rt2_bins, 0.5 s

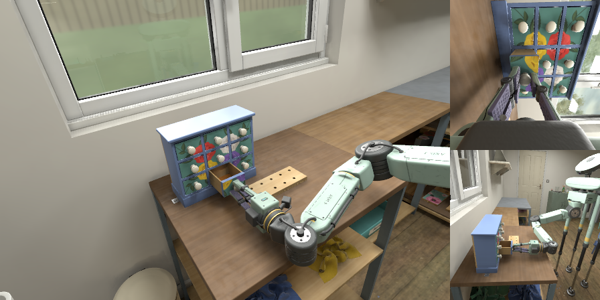R 848 155 72, 94 -34 1, -2 -2 100, 19. Base. Camera 478 603 528, 59 -65 -48, -77 -63 -10

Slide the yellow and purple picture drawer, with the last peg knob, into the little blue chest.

0 177 110 126 128 128 128 255 128 128 128
